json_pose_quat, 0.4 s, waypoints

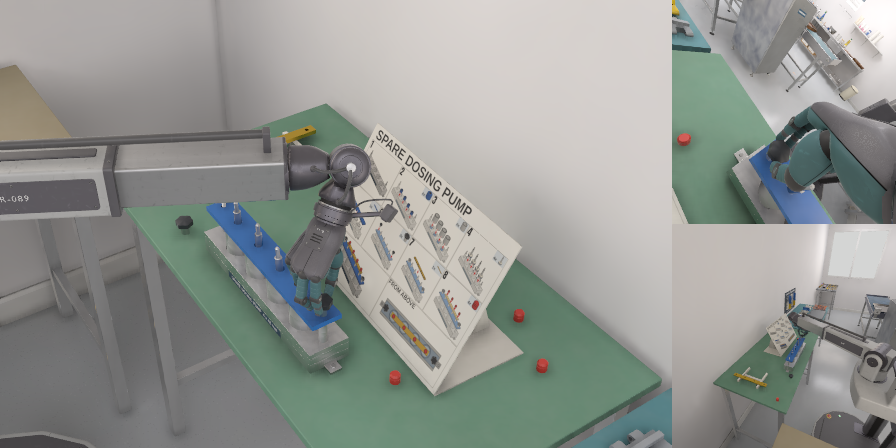R 617 -372 140, 1 0 -100, -89 -45 -1, 28, tips 13 25 122, 23 69 123, 5 67 122, -8 29 65, -17 30 57. Base. Camera 86 -1389 1220, 38 68 -63, 87 -49 -1
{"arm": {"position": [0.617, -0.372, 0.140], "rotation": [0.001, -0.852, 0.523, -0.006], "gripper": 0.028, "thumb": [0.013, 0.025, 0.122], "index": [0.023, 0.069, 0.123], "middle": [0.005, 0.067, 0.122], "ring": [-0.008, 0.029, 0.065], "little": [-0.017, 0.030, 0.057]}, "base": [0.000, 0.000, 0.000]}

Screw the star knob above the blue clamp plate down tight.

{"arm": {"position": [0.617, -0.373, 0.140], "rotation": [-0.001, -0.939, 0.345, -0.005], "gripper": 0.032, "thumb": [0.013, 0.023, 0.121], "index": [0.024, 0.072, 0.123], "middle": [0.005, 0.071, 0.122], "ring": [-0.008, 0.028, 0.064], "little": [-0.016, 0.030, 0.058]}}
